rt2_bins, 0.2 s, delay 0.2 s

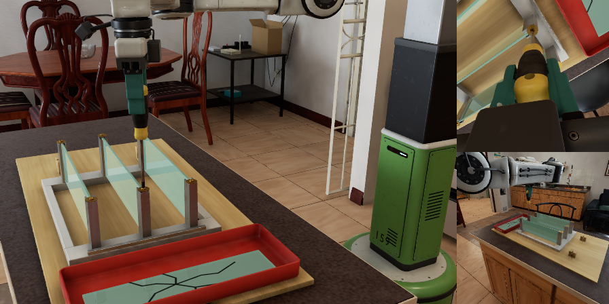R 870 236 304, -2 1 -100, 41 91 0, 31. Base. Camera 1110 1123 551, -40 -85 -35, -90 43 1

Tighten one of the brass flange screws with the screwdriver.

0 128 128 128 128 128 42 196 128 128 128
